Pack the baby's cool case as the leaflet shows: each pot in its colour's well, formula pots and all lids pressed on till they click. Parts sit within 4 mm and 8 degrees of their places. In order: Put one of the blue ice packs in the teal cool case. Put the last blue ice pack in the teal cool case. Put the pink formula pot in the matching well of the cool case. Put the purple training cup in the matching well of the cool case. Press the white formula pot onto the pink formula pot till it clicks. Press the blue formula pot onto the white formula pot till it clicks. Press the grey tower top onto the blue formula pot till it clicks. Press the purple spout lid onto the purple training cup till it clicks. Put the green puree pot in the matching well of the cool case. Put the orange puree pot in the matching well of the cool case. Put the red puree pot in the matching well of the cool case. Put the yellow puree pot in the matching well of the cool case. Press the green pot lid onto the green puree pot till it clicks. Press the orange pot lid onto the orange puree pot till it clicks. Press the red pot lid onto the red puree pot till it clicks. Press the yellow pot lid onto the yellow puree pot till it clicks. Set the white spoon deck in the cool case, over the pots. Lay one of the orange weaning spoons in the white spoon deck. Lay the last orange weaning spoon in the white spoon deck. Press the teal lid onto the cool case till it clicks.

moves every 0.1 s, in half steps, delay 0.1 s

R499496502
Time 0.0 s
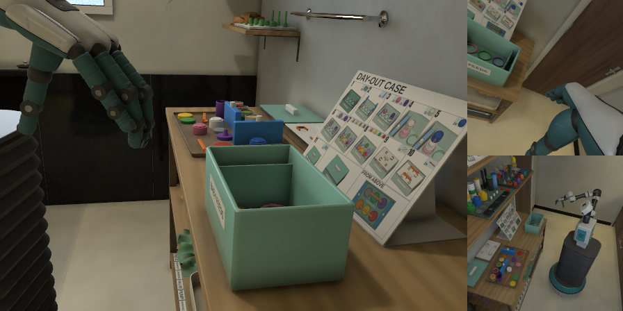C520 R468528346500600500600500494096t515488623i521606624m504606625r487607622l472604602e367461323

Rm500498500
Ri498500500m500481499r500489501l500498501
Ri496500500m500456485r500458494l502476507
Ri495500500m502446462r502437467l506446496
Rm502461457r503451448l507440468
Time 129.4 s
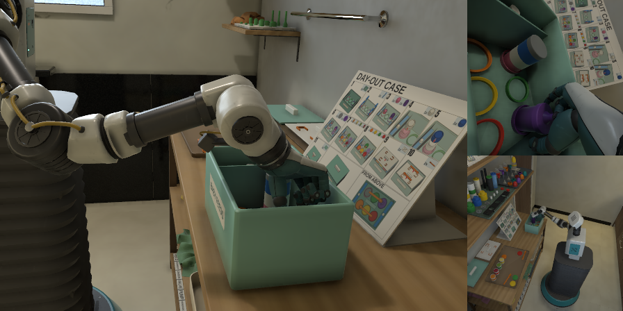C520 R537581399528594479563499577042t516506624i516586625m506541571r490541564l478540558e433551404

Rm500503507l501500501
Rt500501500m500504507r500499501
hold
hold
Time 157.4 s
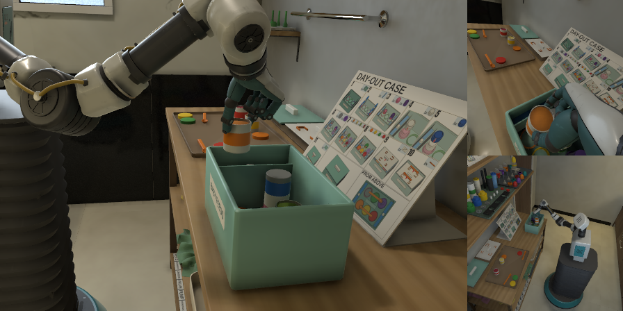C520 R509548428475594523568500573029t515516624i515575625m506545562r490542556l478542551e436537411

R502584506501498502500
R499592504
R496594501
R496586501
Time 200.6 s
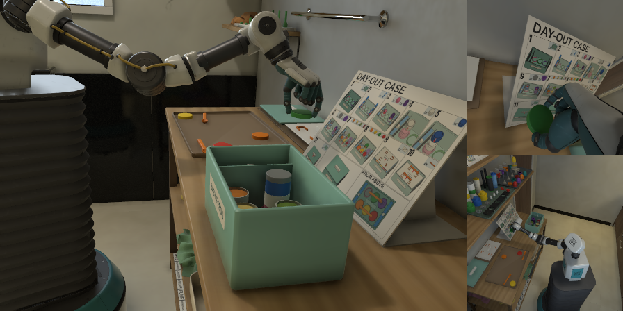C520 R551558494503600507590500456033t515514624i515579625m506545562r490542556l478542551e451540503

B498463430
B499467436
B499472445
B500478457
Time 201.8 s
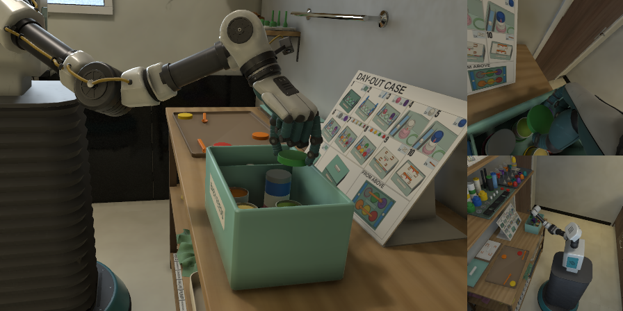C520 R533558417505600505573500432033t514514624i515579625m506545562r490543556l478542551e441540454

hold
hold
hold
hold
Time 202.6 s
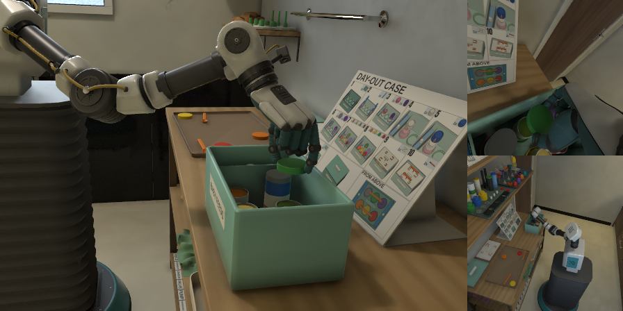C520 R533563417509600503573496432033t514514624i515579625m506545562r490543556l478542551e438545453

R495564505491500490500
R495548504494500493500
R497526503
R498512501
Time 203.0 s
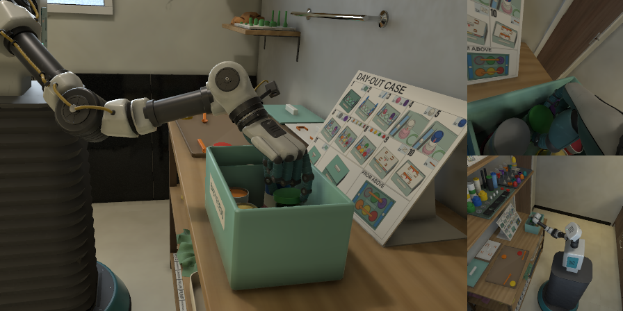C520 R533577417515599497572487432033t514514625i515579625m506545562r490543556l478542551e431554452

R498502501
R498500501
R499498498
R501496498
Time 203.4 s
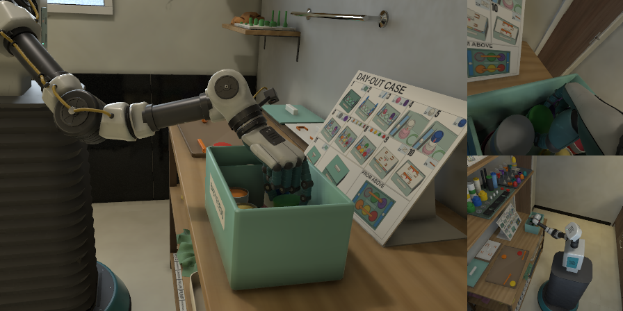C520 R533579417516599497572486432033t514514625i515579625m506545562r490543556l478542551e430554452

R501494498
R501496498
R499498498503500503500
R500500500509500510500
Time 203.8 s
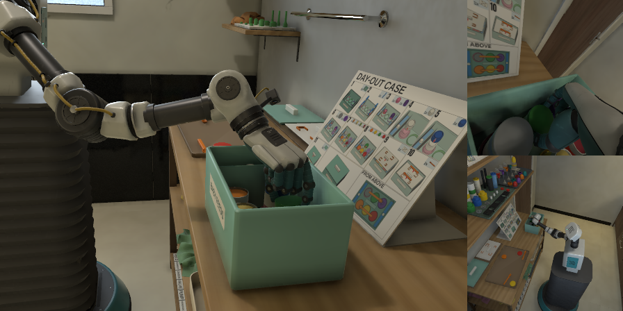C520 R534579416516599497572486432033t514514625i515579625m506545562r490543556l478542551e431554453

R498500501512500513500
R499500502512500513500
R497498503508500508500
hold
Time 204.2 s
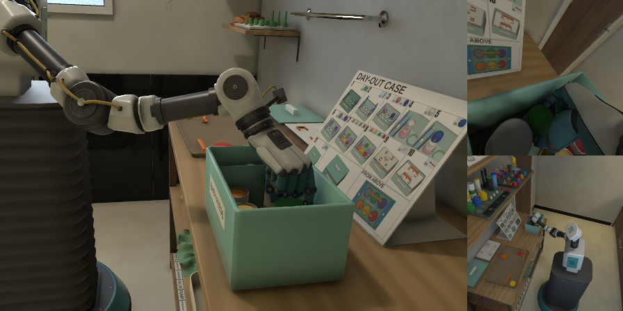C520 R534581416507600504573497432033t514514625i515579625m506545562r490543556l478542551e436549454

hold
hold
hold
hold
R498504501t503528494i503473494m500500501l501499501
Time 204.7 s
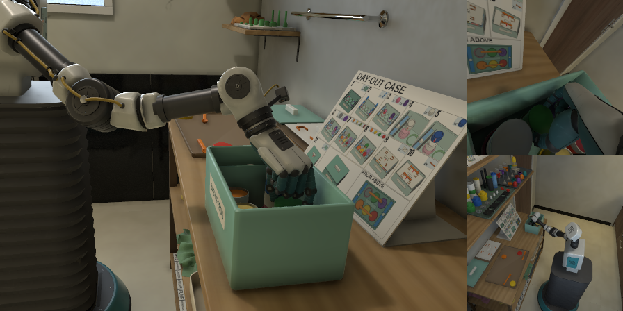C520 R533581416506600506573499432033t514514625i515579625m506545562r490543556l478542551e436548454

R498512501t504537489i504464489
R496518501t504538489
R496526501t504539488i506463488
R496526501l500500499
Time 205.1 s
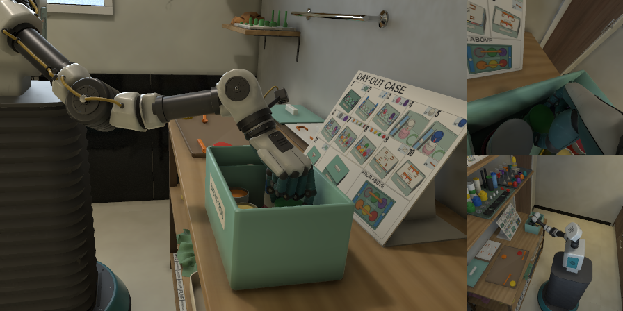C520 R534582416507600505573498432032t515514624i513578625m506545563r490543556l478542552e436548455

hold
hold
R497508503
R497498503t502530493i504472493
R497496503t500510499i501490499
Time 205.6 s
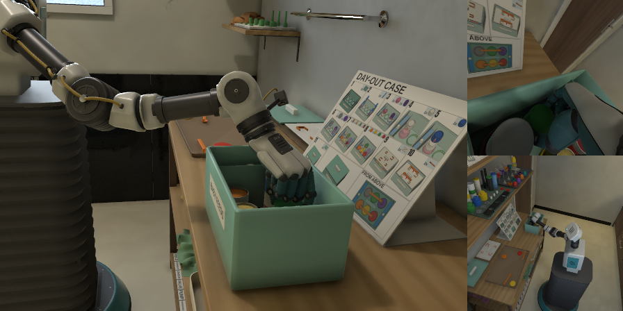C520 R534582416507600505573498432032t516514624i514578625m506545563r490543556l478542551e436548455

Rt500499500i500501500
Rt500497500i500503500
Rt500496500i500504500
Rt500493500i500508500m500499505r500498503l500499503
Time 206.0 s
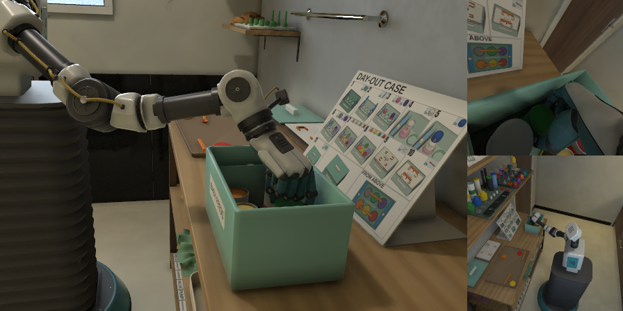C520 R534582416506600506573499432036t516512624i514580625m506545563r490543556l478542551e436549455

Rt499496500m500500506r500498506
Ri501502500m500500506r500500505l501498506
Rt500501500m500500505r500500503l501499503
Rm500499504r500500502
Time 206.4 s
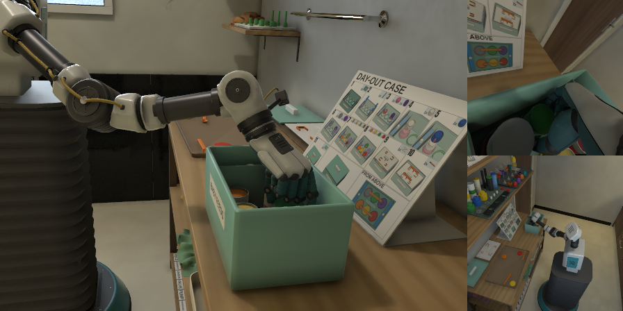C520 R534582416506600506573499432044t515506624i515587625m506545569r490541561l478540555e436549455

Rm500499503r500500502l500500502
Rm500499502r500500502
Rr500500502
Rl501500502
Rr500499501
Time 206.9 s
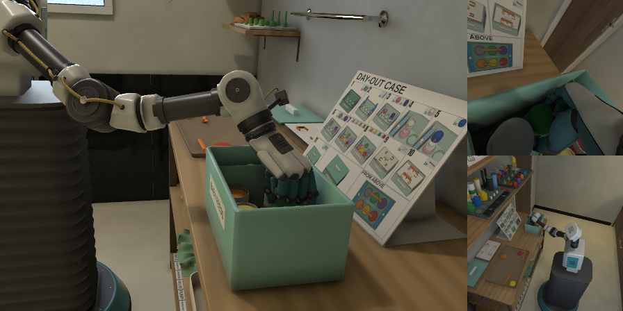C520 R533582416506600506573499432042t515507624i515586625m506543574r490541565l479539559e436549455

Rr500499501
hold
R496494501
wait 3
R497462503
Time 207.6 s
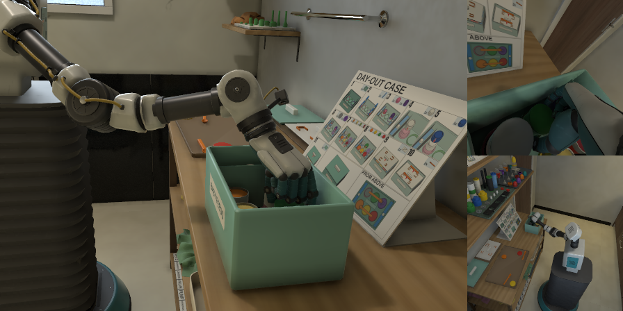C520 R533582416506600506573499432042t515507624i515586625m506543574r490540566l479539560e436549454

R497426503
R497396505
R496392516
R498410544502490501500
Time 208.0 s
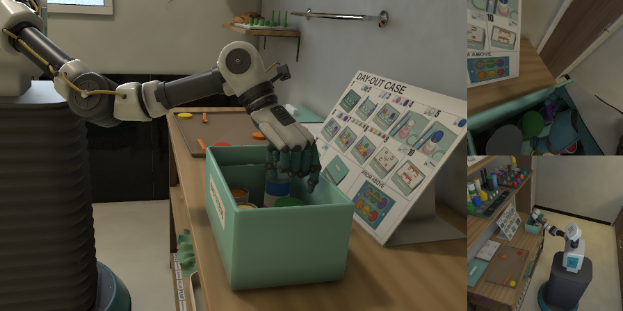C520 R533567417507600506573499432042t515507624i515586625m506543574r490540566l479539560e438545453

R500440575506478500500i500501500
R500472598508472500500
R499488608508470498500t500499500
R499500616508470498500
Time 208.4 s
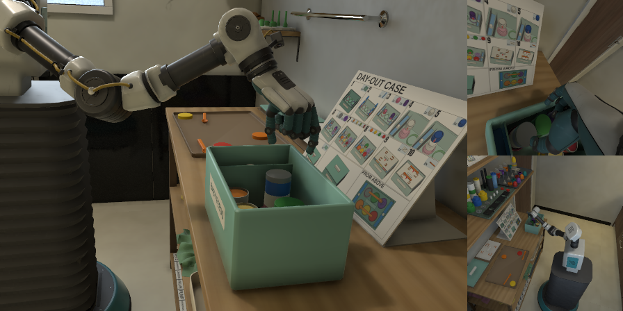C520 R534557433505599510582501443042t515507624i515587625m506543574r490540566l479539560e440544456

R499506616510470497500
R501510616510470499500
R501512616510468499500i500501500
R500518614508468498500
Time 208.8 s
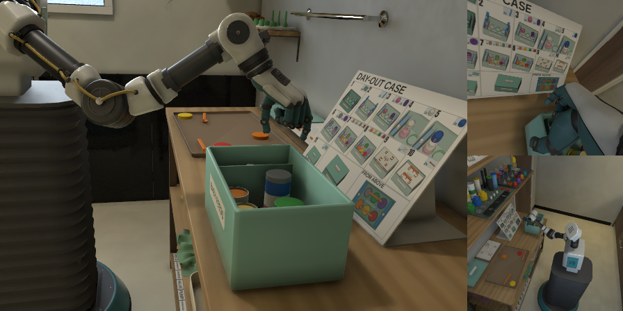C520 R534559457504598517593503463043t515507624i515587625m506543574r490540566l479539560e440550464

R500522612508470498500t500499500
R500526612510470497500
R502528612510470497500t500499500i500501500
R502534612510470497500
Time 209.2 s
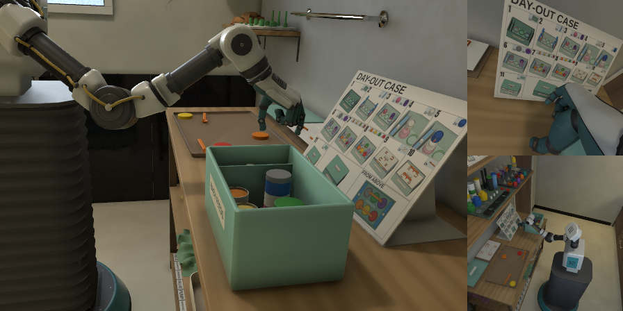C520 R535564481501597524599503484044t515506624i515588625m506543574r490540566l479539560e440554475

R501536608508472498500t500499500
R500540606508472498500
R500542606508472498500t500499500i500501500
R502546603508474498500
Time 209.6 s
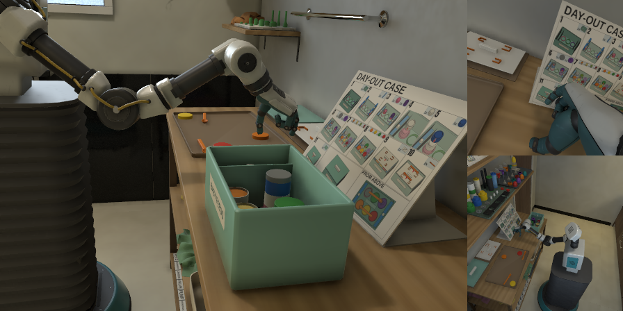C520 R536573503496596529600502506045t515505624i515588625m506543574r490540566l479539560e439557487

R502546597508476498500
R500538581506478498500
R499528563506484498500
R499514534503492497500
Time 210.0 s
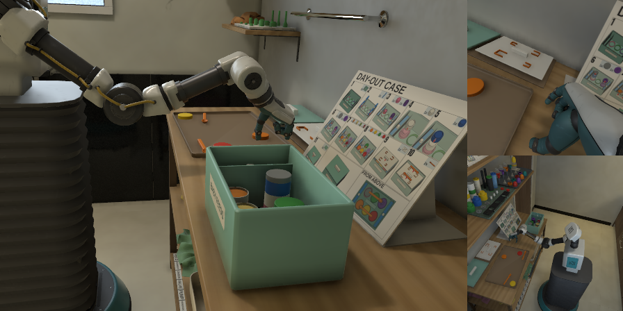C520 R536582522492594532597501523046t515505624i515589625m506543574r490540566l479539560e439557497

hold
R496496501500500500500
hold
hold
R498496501 B500500501
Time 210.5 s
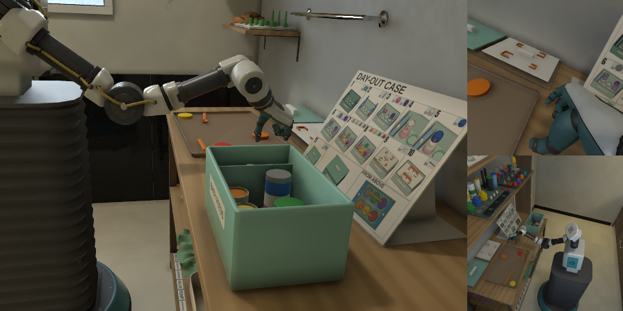C520 R536584525492594533597500525046t515505624i515589625m506543574r490540566l479539560e439556499

B500500510
B500500527
B500500545
B500500556
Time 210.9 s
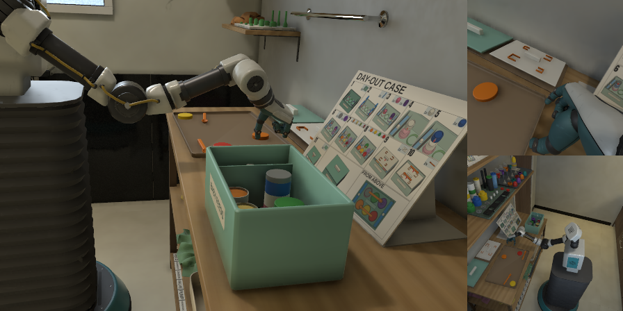C520 R537584531490594533596500528046t515505624i515589625m506543574r490540566l479539560e440556501

B500500561
B500500557
B500500547
B500500531
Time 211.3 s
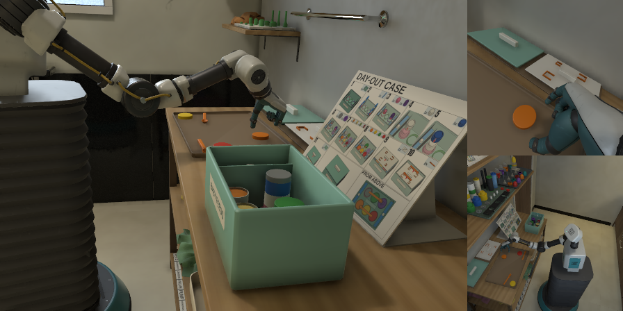C520 R534584565484594531589500545046t515505624i515589625m506543574r490540566l479539560e444556516

hold
hold
hold
hold
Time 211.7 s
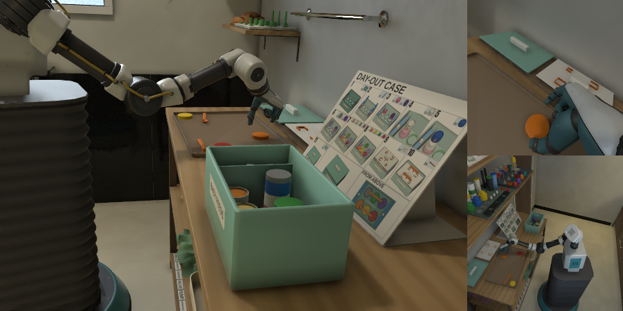C520 R532584571483594530588500548046t515505624i515589625m506543574r490540566l479539560e445556521

hold
R498516501
R498536501
R498544499
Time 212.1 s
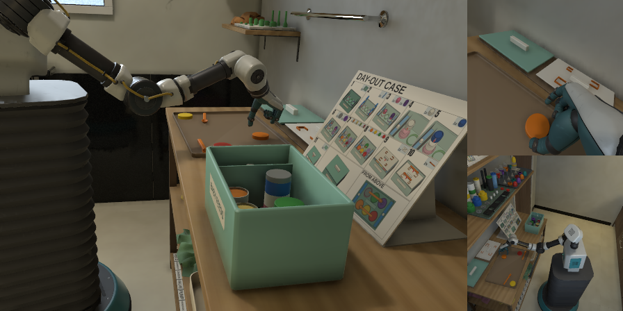C520 R532586571483594530588500548046t515505624i515589625m506543574r490540566l479539560e445557521

R498536501
R498528501
R496520501
hold
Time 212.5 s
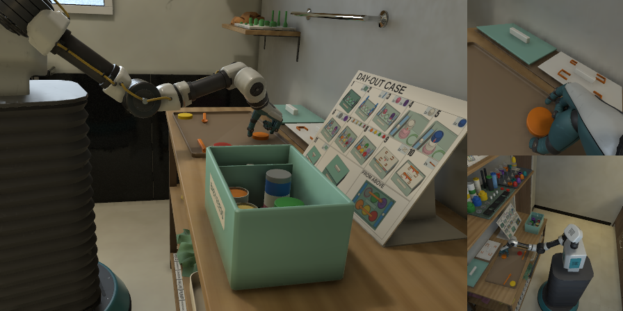C520 R532594571483594530588500548046t515505624i515589625m506543574r490540566l479539560e444558520

R498500501
hold
Rt500512500i500487500
hold
Rt500511500i500487500
